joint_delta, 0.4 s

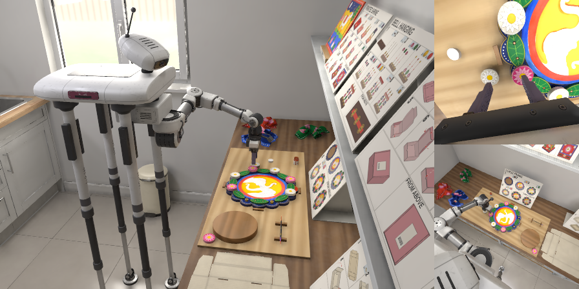R joints -89 103 100 112 -98 -77 -20, 621 262 81, 0 0 -100, -2 -100 0, 62. Torso joints 648. Base. Camera 774 -1497 1005, -18 89 -43, 98 19 -2

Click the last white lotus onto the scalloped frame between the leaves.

R495476527439516510551500 T499 B500500500
